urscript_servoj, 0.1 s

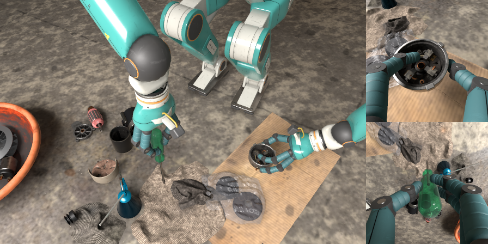R joints 148 20 -123 77 112 -51 94, 571 76 337, 2 -2 -100, 96 -28 2, 13, tips 0 -15 145, 12 12 145, -12 18 146. L joints 43 65 -76 78 -145 -38 -105, 308 260 91, 36 -75 -55, -93 -36 -12, 55, tips 0 36 147, 12 -18 144, -12 -53 147. Torso joints 19. Camera 828 325 846, -51 -36 -78, -54 84 -4
servoj([2.5847, 0.3408, -2.1536, 1.3446, 1.9615, -0.8976, 1.6418]) # right
rq_move(229) # right
set_thumb([0.000, -0.015, 0.145]) # right
set_index([0.012, 0.012, 0.145]) # right
set_middle([-0.012, 0.018, 0.146]) # right
servoj([0.7427, 1.1388, -1.3185, 1.3529, -2.5278, -0.6716, -1.8249]) # left
rq_move(144) # left
set_thumb([0.000, 0.036, 0.147]) # left
set_index([0.012, -0.018, 0.144]) # left
set_middle([-0.012, -0.053, 0.147]) # left
set_torso([0.019])

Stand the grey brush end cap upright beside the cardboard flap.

rq_move(255) # right
set_thumb([0.000, 0.013, 0.130]) # right
set_index([0.012, -0.007, 0.136]) # right
set_middle([-0.012, -0.010, 0.132]) # right
servoj([0.7642, 1.0798, -1.4119, 1.2782, -2.5323, -0.7182, -1.8770]) # left
rq_move(174) # left
set_thumb([0.000, 0.015, 0.142]) # left
set_middle([-0.012, -0.023, 0.145]) # left
